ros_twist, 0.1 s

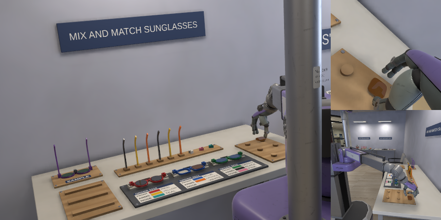R 776 -375 39, 0 -1 -100, 100 2 0, 51, tips 14 15 122, 24 81 122, 6 80 123, -9 31 78, -18 32 70. Base. Camera -443 560 534, 91 -36 -22, -39 -92 -10

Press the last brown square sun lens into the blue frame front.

twist: {linear: {x: 0.003, y: -0.008, z: -0.052}, angular: {x: 0.04, y: -0.01, z: 0.04}}
gripper: {position: 0.047}
thumb: {thumb_x: 0.001, thumb_y: 0.021, thumb_z: 0.000}
index: {index_x: 0.000, index_y: 0.000, index_z: 0.000}
middle: {middle_x: 0.000, middle_y: 0.000, middle_z: 0.000}
ring: {ring_x: 0.000, ring_y: 0.000, ring_z: 0.000}
little: {little_x: 0.000, little_y: 0.000, little_z: 0.000}
cmd_vel: {linear: {x: 0.000, y: 0.000}, angular: {z: 0.00}}
